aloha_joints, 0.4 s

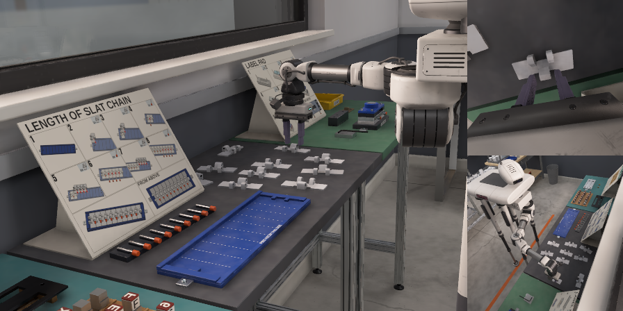R joints 76 95 -92 67 -84 90 -95, 710 -432 28, 0 0 -100, 100 -8 0, 36. Torso joints 616. Base. Camera 39 1139 477, 48 -83 -28, -87 -48 -5
[1.329, 1.661, -1.606, 1.169, -1.471, 1.573, -1.653, 0.33, 0.616, 0.000, 0.000, 0.000]

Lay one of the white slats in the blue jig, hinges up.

[1.328, 1.649, -1.615, 1.172, -1.479, 1.560, -1.650, 0.08, 0.616, 0.000, 0.000, 0.000]
